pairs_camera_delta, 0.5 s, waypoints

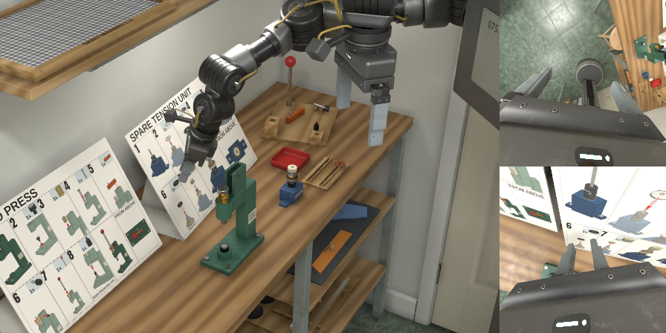R -160 15 1869, -38 73 57, 2 -61 79, 29. L 167 -73 1170, 0 84 54, -29 -52 80, 110. Camera 1189, 0 -84 -54

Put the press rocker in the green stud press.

R: position x=+60 y=-18 z=+105 rotation rx=-7.3 ry=+29.7 rz=+15.1 | L: position x=+0 y=+0 z=+0 rotation rx=+0.0 ry=-0.1 rz=-0.1
